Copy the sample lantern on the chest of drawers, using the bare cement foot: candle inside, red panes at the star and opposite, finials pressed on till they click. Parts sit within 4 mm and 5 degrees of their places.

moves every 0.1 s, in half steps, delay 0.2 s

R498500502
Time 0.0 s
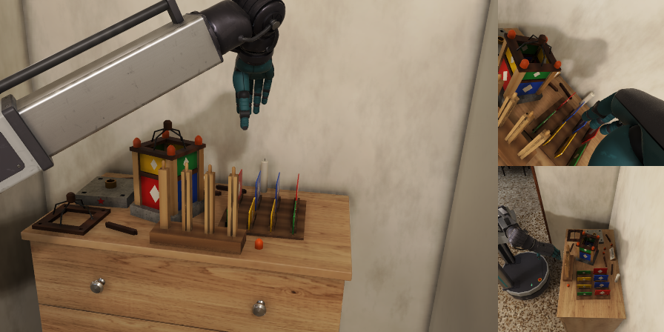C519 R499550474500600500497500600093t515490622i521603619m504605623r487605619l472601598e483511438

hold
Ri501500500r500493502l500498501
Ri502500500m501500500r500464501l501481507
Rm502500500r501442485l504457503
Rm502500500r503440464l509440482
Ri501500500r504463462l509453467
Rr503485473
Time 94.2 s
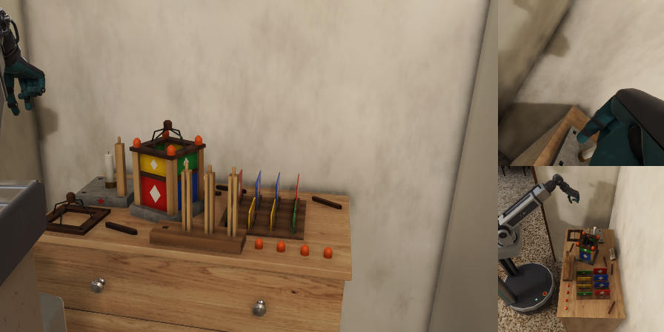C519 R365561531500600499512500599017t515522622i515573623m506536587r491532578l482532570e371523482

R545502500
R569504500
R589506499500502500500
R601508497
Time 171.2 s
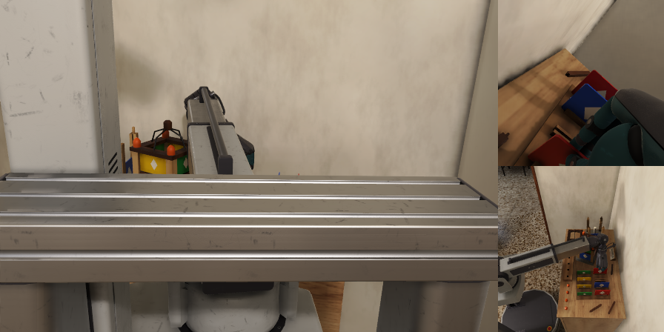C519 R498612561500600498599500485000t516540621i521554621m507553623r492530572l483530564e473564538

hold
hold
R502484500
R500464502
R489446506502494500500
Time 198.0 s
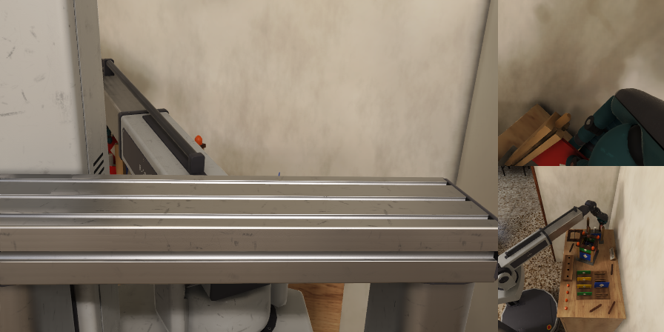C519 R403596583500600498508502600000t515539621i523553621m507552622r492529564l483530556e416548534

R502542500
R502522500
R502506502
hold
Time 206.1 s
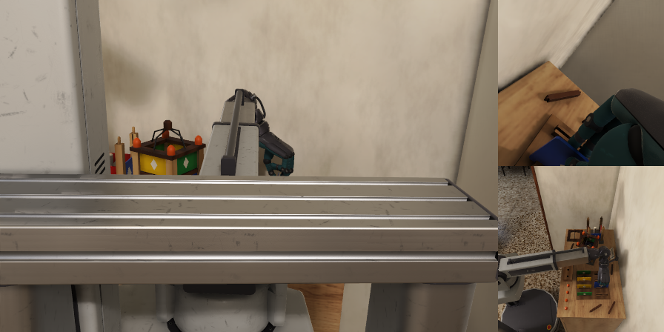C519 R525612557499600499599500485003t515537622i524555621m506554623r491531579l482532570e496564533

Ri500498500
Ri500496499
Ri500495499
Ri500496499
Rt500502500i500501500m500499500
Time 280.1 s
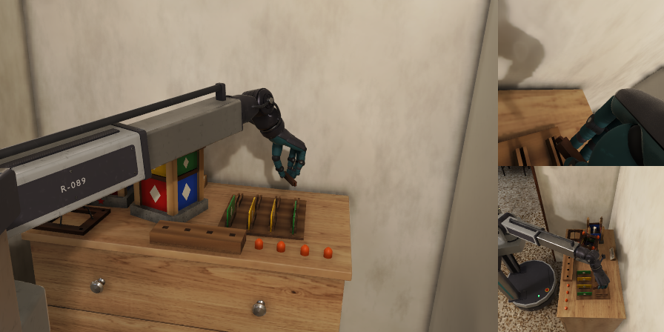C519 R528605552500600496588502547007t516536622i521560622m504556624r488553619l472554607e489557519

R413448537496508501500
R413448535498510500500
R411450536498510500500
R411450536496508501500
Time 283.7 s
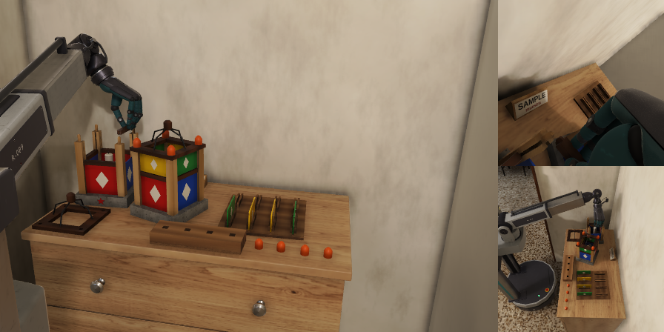C519 R419580571500600491600500510007t515536622i520560622m504556624r488552619l472554607e390536545

R500510500498498498500
R500510500498498498500
R500510500498498498500t498516494r500498499
R500510500498498498500
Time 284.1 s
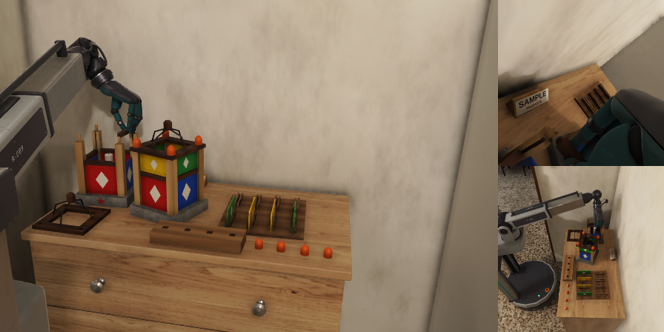C519 R419583571502599490599499511007t515536622i520560622m504556624r488552619l472554607e390538545

R502510502
R502510502
R504508501
R506506501
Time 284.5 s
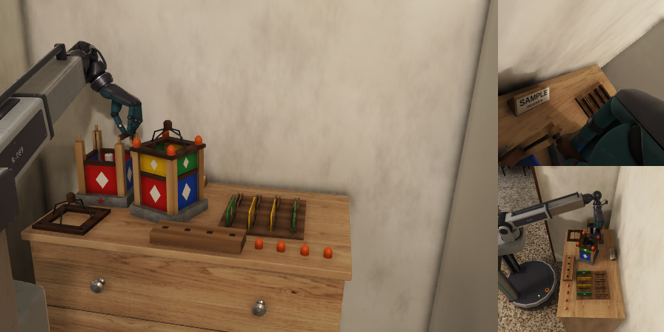C519 R419585571503599489599499512007t515536622i520559622m504556624r488552619l472554607e389540545

R509504503500498500500
R505502507
R502502510500498500500
R499504508504496499500
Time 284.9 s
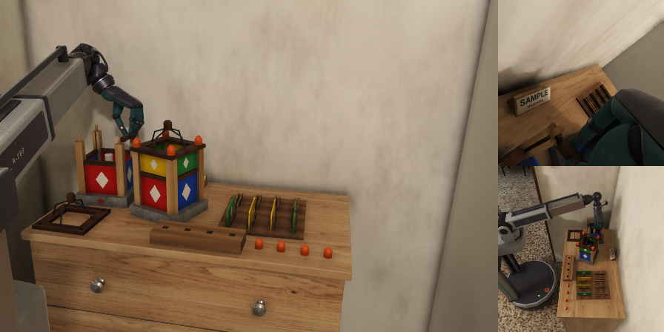C519 R420586571503599489599499513007t515535622i520559622m504556624r488552619l472554607e390542545

R498504502506496499500
R500504498508504499500
R498504498506512499500
R499504496506506501500
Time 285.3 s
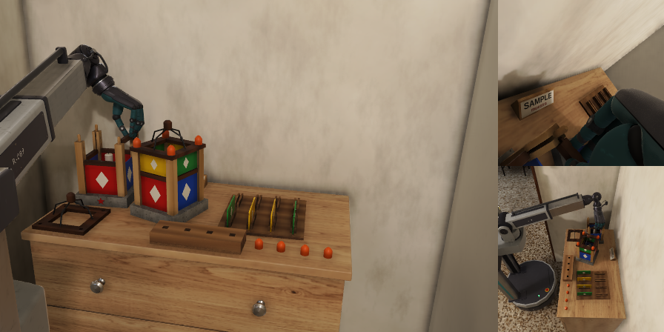C519 R420587573503600491599498515007t515535622i520559622m504556624r488552619l472554607e390542545

R501504494506498501500
R501502494504496499500
hold
hold
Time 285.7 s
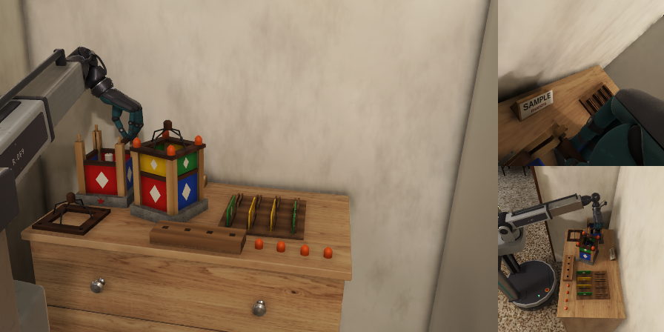C519 R419587571503600496599497512007t515535622i520559622m504556624r488552619l472554607e390543542

R502516502
R502532502500500502500
R500544502
R500548502
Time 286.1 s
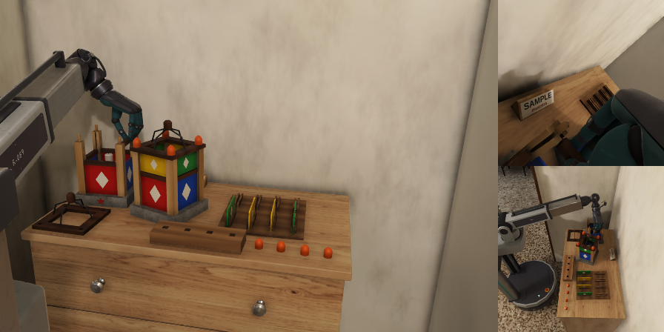C519 R419590571504600496599497512007t515535622i520559622m504556624r488552619l472554607e390545542

R502546502
R502540500
R500522500
R500508500
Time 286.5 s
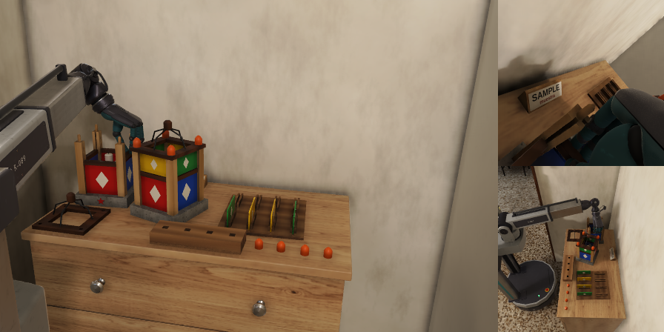C519 R419599572503600496599497512007t515535622i520559622m504556624r488552619l472554607e390553542

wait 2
R502502502t500512496i500495499m501494498r500499499
R502504502t500504499i500498500m500498499r500499500
Rt500499500i500501500m500501500r500501500
Rl500501500
Ri500501500m500501500r500502500l500502500
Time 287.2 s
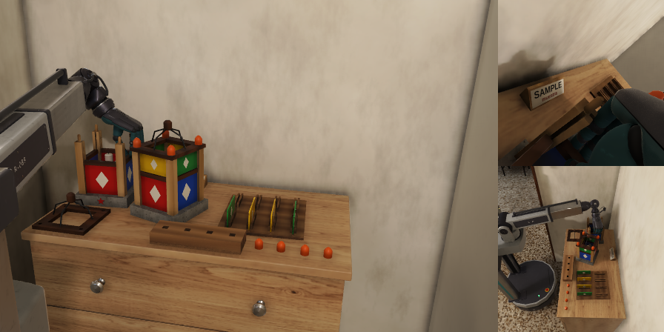C519 R419601572503600496599497512008t515534623i520560622m504556624r488552619l472554607e390556541

Rt500500499i500501500m500501499
Rt500497500i500503501m500503500r500503500l500504501
Rt500494500i500507501m500508500r500507500l500507501
Rt500493500i500509501m500511500r500512500l500511501
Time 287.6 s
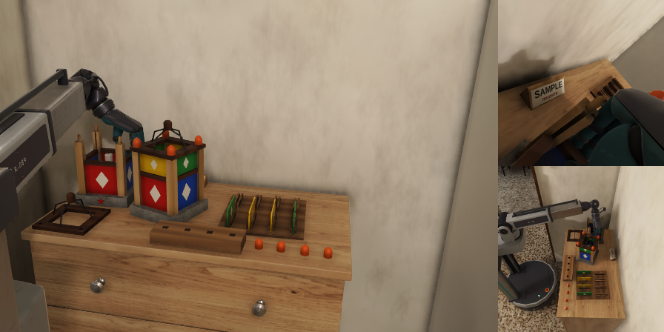C519 R419602572503600496599497512011t515533622i520561623m504558623r488554619l472556607e390556541

Rt500496499i500505500m500508499r500510500
Ri500501500r500507500l501505500
Rl501503500
R500498500
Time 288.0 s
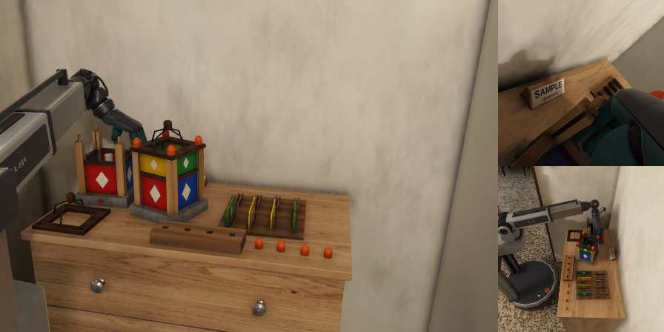C519 R419602572503600496599497512027t515527622i520569623m504568623r488566619l472567608e390556541

R500484500l500502500
R500468502l499502500
R502456502
R502452500
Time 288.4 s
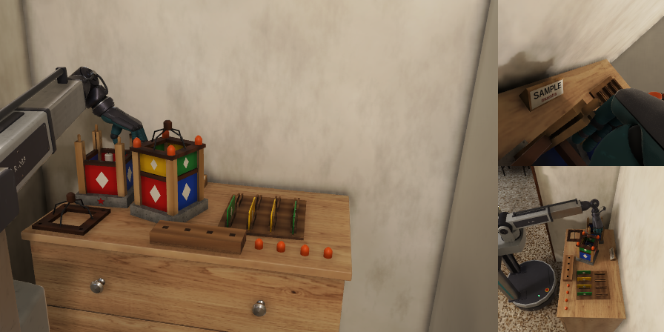C519 R419600572503600496599497512027t515527621i520568623m504569623r487568619l473569608e390555541

R502450500
R500450502
R500450502
R502452502
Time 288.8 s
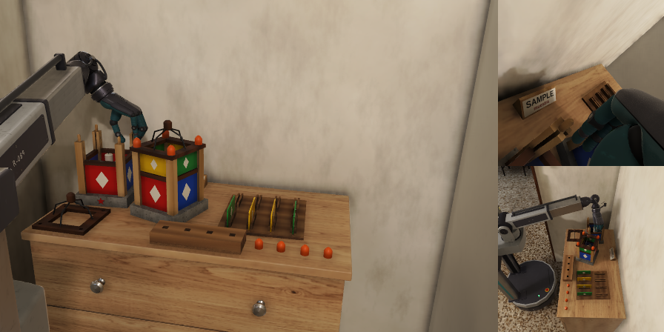C519 R419589571503600497599497512027t515527621i520568623m504569623r487568619l472570608e390546542

R502448500
R502452500
R500482502
R500512502
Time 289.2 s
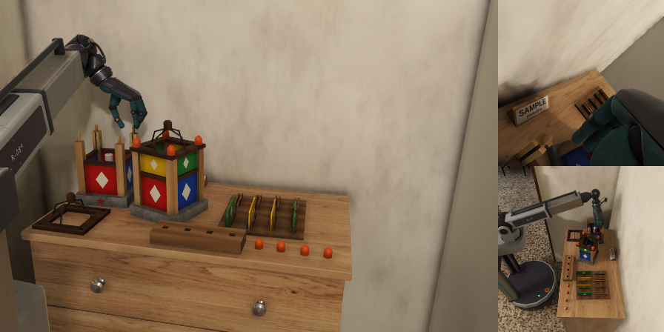C519 R419578571503600497599497512027t515527621i520568623m504569623r487568619l472570608e390537542

R500516502
R502508500
hold
hold
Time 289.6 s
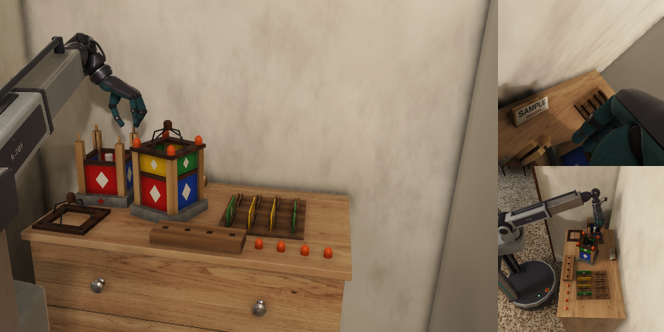C519 R419579572503600496599497512027t515527621i520568623m504569623r487568619l472570608e390536542

R500500502l500502500
Rt500496502i501505500m500502501
Rt500485503i502517500m501511502r500490496l500499500
Rt500473502i502528498m502524502r502475483l504480495
Rt500472499i502527496m502529500r503470471l508465480
Rt501479498i502518496m502525498r501475465l508469468
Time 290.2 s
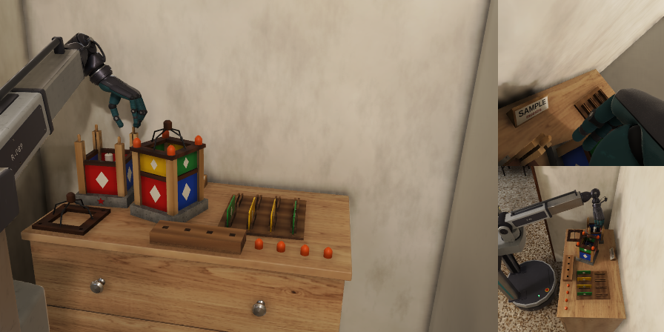C519 R419579572503600496599497512037t515521623i521575624m504572624r487566618l472571608e390536542

Rt500488498r501488479l505482470
Rr501497493
Rr501499497l502499493
R504500501500502502500t500501500i500498501m500499500r501499496l502499496
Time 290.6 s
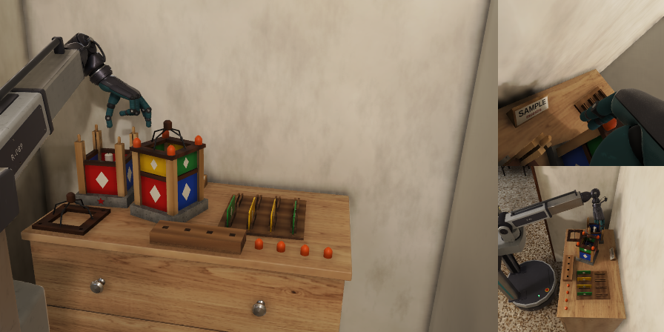C519 R419579572503600496599497512093t515493623i524602620m506604623r490532582l480534580e390536542

R523500504t500505500i500495502m500495500
R546502506500504500500t500508500i500492502m500491500l501500499
R572502508500506500500t500510500i500491502m500489500
R593502510500506502500t500511500i500490502m500489500
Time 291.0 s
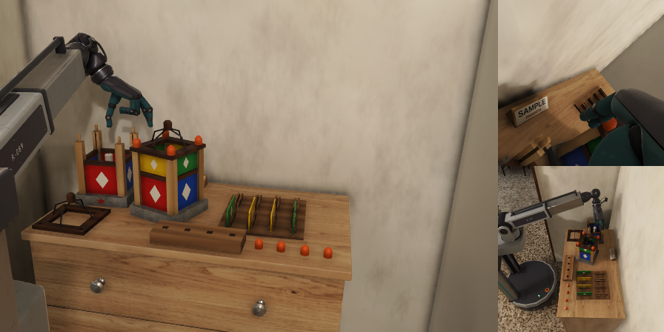C519 R420579572502600497599498511093t515491622i524602620m506604623r491532580l482532571e392536542

R607502506500508502500t500511500i500492502m500489500
R611504497500508500500t500510500i500492501m500490500
R611508487500508500500t500509500i500491500m500489500
R608512477502508500500t500507500i500490500m500489500
